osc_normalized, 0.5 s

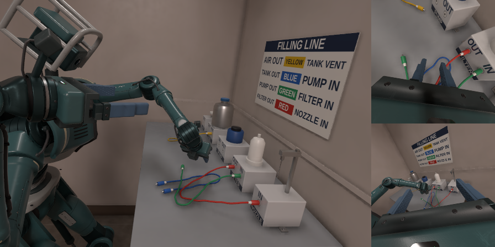R 300 -363 405, 80 60 -7, 59 -80 -8, 110. L 570 49 92, 42 56 -72, 81 -59 2, 34. Base. Camera 354 -797 495, 15 95 -29, 99 -13 10

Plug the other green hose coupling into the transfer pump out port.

[0.000, 0.000, 0.000, 0.000, 0.000, 0.000, -1.00, -0.295, 0.193, -0.129, -0.007, 0.021, 0.533, 0.38, 0.000, 0.000, 0.000]
